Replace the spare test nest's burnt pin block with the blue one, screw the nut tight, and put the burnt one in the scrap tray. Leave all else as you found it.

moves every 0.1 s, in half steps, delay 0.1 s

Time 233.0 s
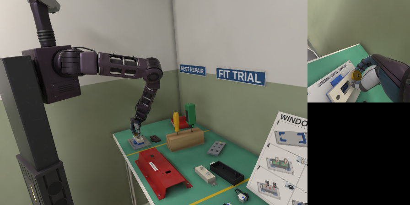C516 R460623525499600500444499583023t512521604i520556605m505557605r491536547l482535543e493526473

R498498499498542499500t505518495m500494497r500501500e500496504
R498498499498538499500e500504496
R498498499500540500500
R497498501501544498500e500516488
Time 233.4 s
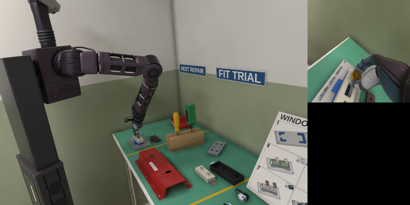C516 R461623525500600499472500596023t513522604i520557605m505557605r491536547l482535543e493523476

R496498502501570498500e500542467
R496498502500598500500e493574446
R497498501500614500500e480594450
R498498499500616500500
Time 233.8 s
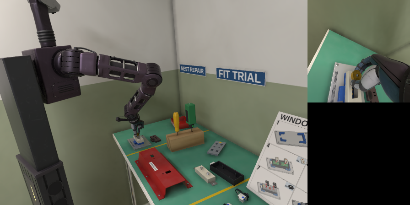C516 R461623525499600500526500597023t514521604i520557605m505556604r491536547l482535543e492531470

R498498499500602500500t502518495m500494498e466566509
R497498501500582500500e470542529
R497498501501548498500
hold
